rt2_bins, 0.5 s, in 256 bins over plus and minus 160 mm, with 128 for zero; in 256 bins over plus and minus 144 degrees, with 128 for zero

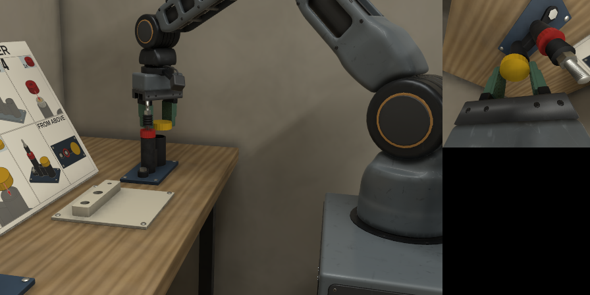R 544 -237 102, 0 1 -100, 59 80 1, 46. Camera 186 741 318, 21 -94 -25, -97 -22 3

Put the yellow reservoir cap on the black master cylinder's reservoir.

0 133 130 124 128 128 129 158
